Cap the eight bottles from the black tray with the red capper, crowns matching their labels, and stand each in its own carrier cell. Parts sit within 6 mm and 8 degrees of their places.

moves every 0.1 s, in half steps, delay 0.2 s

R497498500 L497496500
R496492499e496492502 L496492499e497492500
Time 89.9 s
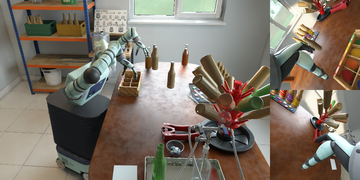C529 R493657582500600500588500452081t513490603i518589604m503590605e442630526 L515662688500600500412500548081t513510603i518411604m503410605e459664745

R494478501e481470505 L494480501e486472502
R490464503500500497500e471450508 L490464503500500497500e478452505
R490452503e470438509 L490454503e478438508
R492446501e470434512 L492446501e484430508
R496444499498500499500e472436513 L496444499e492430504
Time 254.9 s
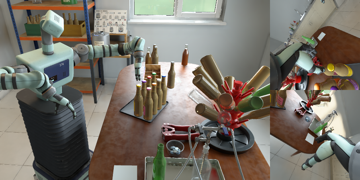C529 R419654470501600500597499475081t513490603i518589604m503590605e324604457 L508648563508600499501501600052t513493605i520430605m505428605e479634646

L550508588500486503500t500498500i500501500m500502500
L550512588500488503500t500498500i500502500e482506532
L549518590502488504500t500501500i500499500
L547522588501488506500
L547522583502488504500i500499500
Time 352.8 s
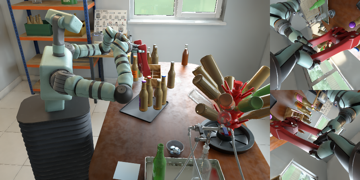C529 R514611572592531524474500597011t513529603i519552605m506552604e487629476 L507611596592531524475501597011t513470603i520446605m505447605e440638662

R561484520503500500500 L561484520498500499500
R568484520 L567482522497500498500
R570482522503500500500 L570482524497500498500
R570480524506502499500 L570480524497500498500
R571480523 L570480524e524492470
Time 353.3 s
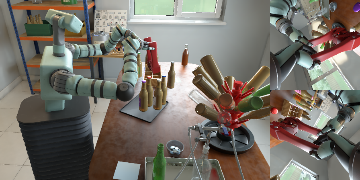C529 R530608578592531525475497597011t513529603i519552605m506553604e489629481 L524608601592531523475503597011t513470603i520446605m505446605e442638659

R570482522503500500500 L570482524497500498500
R562484521503500500500 L562482521
R552484518504502498500 L553484516
R537486511504502498500 L539486513497498498500
R522488507 L522488507
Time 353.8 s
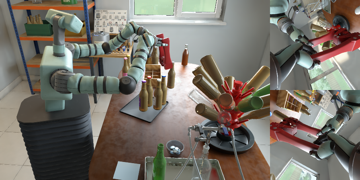C529 R550605584591531526475494597011t512529603i519552605m506553605e490626492 L544605608593531522475506597011t512470603i520447605m505446605e448634652

R508490503503500500500 L508492503
R498494499 L497494500500500497500
hold
hold
hold
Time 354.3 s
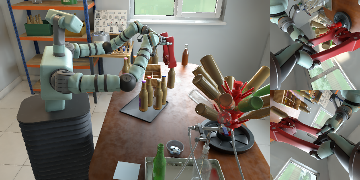C529 R555604586591531526475492597011t512529603i519552605m506553605e490625496 L549604609593530522475508597011t512470603i520447605m505446605e450632649

hold
Ri499486495m499488495
hold
Lt504476489i498514495
hold
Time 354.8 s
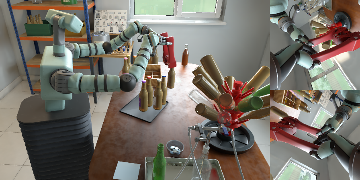C529 R555604586592531526475492597011t512529603i520552605m506553605e490625496 L549604609593530522475508597011t512470603i520447605m505446605e450632649

hold
R494504501500502503500 L494504501500500503500
R493514502498502506500t505526488 L493514502498500506500
R491528505497500510500 L491526505497500510500
R489538507497500513500 L489538507496500515500
R489544507498502516500 L491544508496502515500
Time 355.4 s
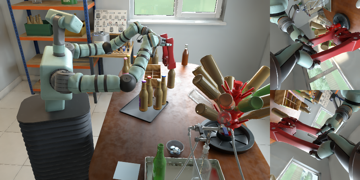C529 R554606586591534525476492597011t513529603i520552605m506553605e490625496 L548607610592533521475508596011t512470603i519447605m505446605e450633649

R491544505496502515500 L491542508494502513500
R492536504498500509500 L492534504
R493524499 L493524499
R494510498 L494510498
hold
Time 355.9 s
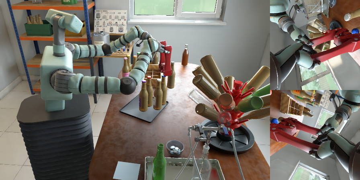C529 R553619588586545524477491597011t513529603i521552605m506553605e490629497 L547619612588543519475508596011t512470603i519447605m505446605e448637652

hold
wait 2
L496494499
hold
Lt505476488
hold
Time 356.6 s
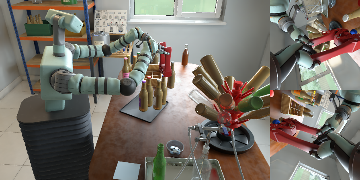C529 R553620588586545524477491597011t513529603i521552605m506553605e490631497 L547620612588543519475508596011t512470603i519447605m505446605e447638652

L496494499
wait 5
R497496498499500502500 L496494499498500503500
R497496498499500504500t505526487m498487494 L496494499498498506500
R497494498498500506500 L497496498499498504500
R497494498498500506500 L495496496498500503500
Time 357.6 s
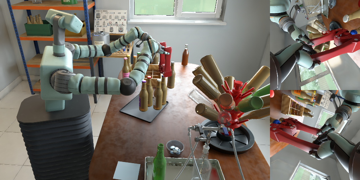C529 R553620588586546524477492597011t513529603i521552605m506553605e490630497 L546620612587545519475508596011t513470603i519447605m505446605e447638652

L494496498498500503500
hold
hold
hold
hold
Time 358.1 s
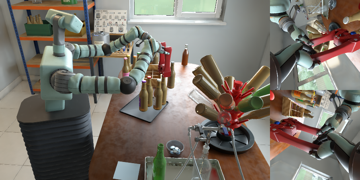C529 R553620588584549524477492597011t513529603i520552605m505553605e490629497 L546620612586548519474509596011t513470603i519447605m505446605e448637652

hold
R497504498 L498502499
R496510499502502501500 L498510499500502500500
R496512499 L497512500
R496510499500502500500 L496508499
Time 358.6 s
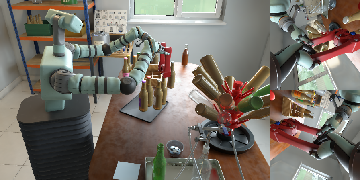C529 R553621587584549524477492597011t513529603i520552605m504553605e490629497 L547621612586548518474509596011t513470603i519447605m505446605e448637652

R497506498 L496504499
R497502498 L497502498
R497500498 L495502496
R496500499
R496500499 L496500499
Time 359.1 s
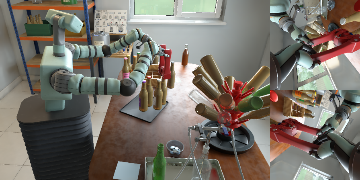C529 R553624588584549523478492597011t513529603i520552605m504553605e490631497 L547624612586548518475509596011t513470603i519447605m505446605e447639652

R497500498 L496500499
R497500498 L496500499
R496500499 L496500499
hold
hold
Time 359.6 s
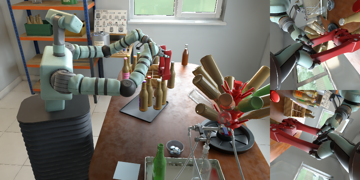C529 R553625587584549523478492597011t513529603i520552605m504553605e490632496 L547625612586548518475509596011t513470603i519447605m505446605e447640652

hold
hold
R497500498 L497498498
R499504494503500500500 L496502502496500499500t506476488m499513494
R504506475518500504500 L490506523482498496500
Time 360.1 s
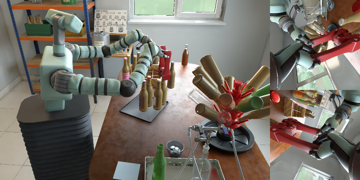C529 R553626588584549523478492597011t513529603i520552605m504553605e490632496 L547626612586548518475509596011t513470603i519447605m505446605e447640652

R509508453535500510500 L483508545466498491500
R514516434550500514500 L479516562450500486500
R518526422559500516500 L477526574440502483500
R519538418566500516500e461600449 L478540579434500481500e451598494
R520550419569502519500e451612472 L478550579431498481500e458604469
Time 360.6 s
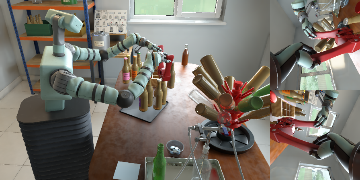C529 R555629577580547538479462590011t513529603i520552605m504553605e488642487 L543629622589545503477538589011t513470603i519447605m505446605e440650657

R520560426568502518500e440624511 L480560574432498482500
R518566435566502516500 L482566562435498482500
R513570444562502518500 L485570552440498483500
R509570456558500517500 L486570540443500485500
R509570466552500515500i497484493 L489570530447500486500
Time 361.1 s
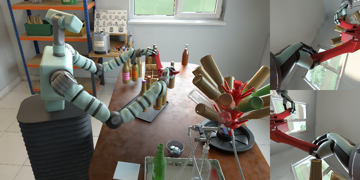C529 R560644558573528562490414550011t513529603i521552605m504554605e473673484 L539644641595525481487586549011t513469603i520447605m505445605e429675649

R507570475547502514500t503522489i497483494 L494568523452500490500t502479489
R506568482543500513500 L499566517456502491500
R506562489539500513500m500480491 L500562513461502492500t502482491m499519492
R505556494531500512500 L501556508467502494500
R502550497527498511500t503517491 L500548503471502495500t503484492
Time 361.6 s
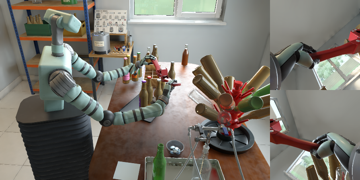C529 R561660551570505571500400506011t513535601i522557607m505560607e462685504 L537660647596501473500600505011t513463601i520441606m506439607e431683632

R500538500524498509500 L500536500477502497500
R499526502516498505500 L500524497484502498500
R498496503493498499500t503520490i495482493m498482492 L500494497504502501500t503482490i498518494
R498470503471498495500t503519491m498481492 L500470497527502508500t503483491e493506509
R498438509453498488500e508502461 L502438491547500514500e484506523
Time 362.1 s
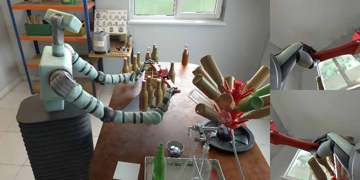C529 R562668551570494571506401485010t513535601i522556606m507559607e461685512 L537668648596491472505599484011t512464601i520442606m506440607e434682627

R492410517441498484500t504522489m499484493 L502412481560500517500t504479489i498516494m499515493
R485398529434500481500 L502398466568500518500
R481398544428502479500t505523488i499484494 L506398454575500518500
R481406559423502478500 L513406439576500519500
R480416571423500478500 L519414428576500519500
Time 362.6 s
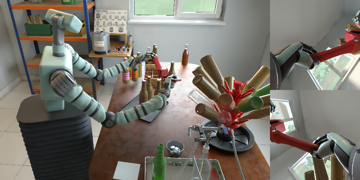C529 R561650555571522567494407536010t511532602i519555606m506556606e465683498 L538650644595518475491594534011t512467602i520444605m505443606e430682637

R475430580423500478500 L522428418579500519500
R476442585425500479500 L521440412578500518500
R476456585429502480500 L520456414570498517500
R478470579435502482500 L520470419564498515500
R482482565448502485500 L516482434554500512500
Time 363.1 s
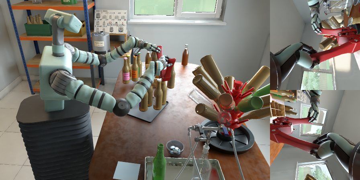C529 R556630575579546541480455587010t511532602i521554606m506556606e484654485 L543630624590544500478545586011t512467602i520444605m505443606e437660654

R487490549461500487500 L514490450541500509500
R491496528477500494500 L508494471522500505500
R495498509491500498500t505524488i497485495m498486494 L501496488t504477488i498514495m500514494
R499492502 L498492496502502501500
R498484499 L498486499
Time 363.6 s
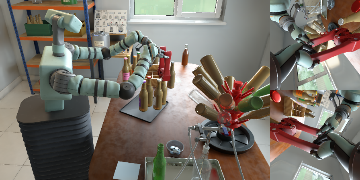C529 R552627587585548523479491597010t511532602i521554606m506556606e490637498 L546627612586547519474509596011t513467602i520444605m505443606e447644650

R498476499 L497476500
R494468498 L494470498
R492466497 L492466497
R494466498 L492466497
R498466499 L496466499
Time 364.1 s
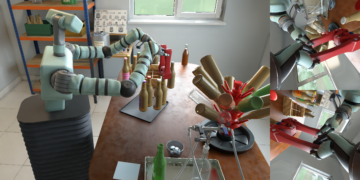C529 R553622588585548523479492597011t512532602i520555606m505556606e490634498 L547622612586548518475509596011t514467602i520444605m507443606e448641650

R498470499 L497470500
R496480499 L497480498
hold
hold
R497496498 L496496499
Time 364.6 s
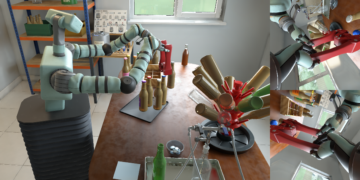C529 R553616588585548523478492597011t512532602i520555606m505556606e490630500 L547616612586548518475509596011t514467602i520444605m507443606e449636650

hold
Lt503477487m498513495
R497496498 L495496496
R496494486 L496496486
R497494472502500501500 L494494475e509506482
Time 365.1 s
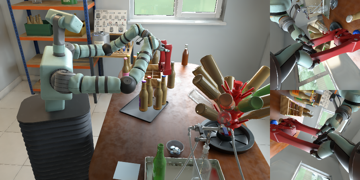C529 R553616588585548523478492597011t512532602i520555606m505556606e490630500 L547616612586548518475509596011t514466602i520444605m506443606e449636650

R497494455t504524487i499486495 L495494458498500499500
R497492442503500500500 L497494449
R497492449504500501500 L496492453497500500500
R497494465 L495492468
R496496482 L496494486
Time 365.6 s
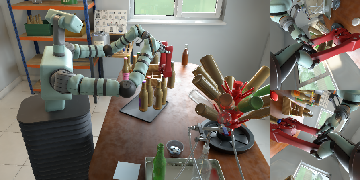C529 R553615577584548524478490597010t512532602i521555606m505556606e490631492 L546616603586548518475510596011t514466602i520443605m505442606e451636646

hold
L496496502
hold
hold
hold
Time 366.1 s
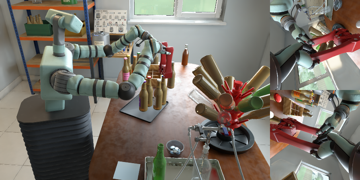C529 R553615574584549524478489597010t512532602i522555606m505556606e490632488 L546615600586548517475510596011t513466602i520443605m505442606e452636644

Lt502477487
hold
hold
hold
R485496496 L484496498
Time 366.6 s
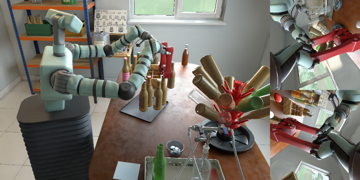C529 R553615574584549524478489597010t512532602i522555606m505556606e489632488 L546615599586548517475510596011t513466602i520443605m505442606e452636644

R472498493 L471498495
R457502489501500498500e495520483 L457502489500500497500
R451508487t504525486 L450508489
R463512489 L462512493
R478514495 L480516497
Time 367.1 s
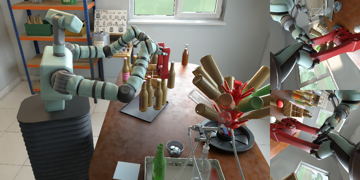C529 R546617572584548524478489597010t512532602i522555606m505556606e489634485 L540616598587547517475511596011t513466601i520443605m505442606e450639646

R491510498 L491510498
hold
hold
hold
hold
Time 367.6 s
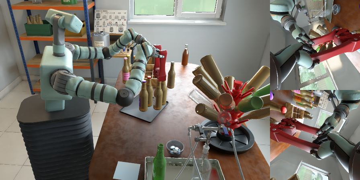C529 R543620571584548524478489597010t512533602i522555606m505556606e488637482 L537620597587547517475511596011t513466602i520443605m505442606e448642649

hold
hold
hold
hold
R497504500 L497504498
R497512500 L498512499
